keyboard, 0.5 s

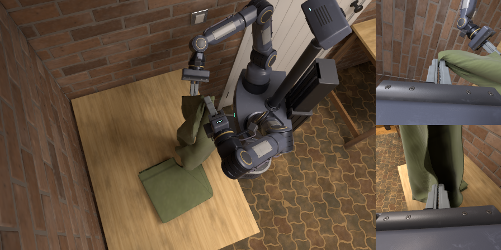R 88 1063 570, -6 50 -86, -100 -8 2, 2. L 112 795 417, -33 11 94, 23 97 -3, 3. Base. Camera 1448, 6 92 39, 100 -6 0

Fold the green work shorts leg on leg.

R> a16 r21 w21 i5 e2 j7 x2 L> a5 f9 w7 k2 q10 l2 x3
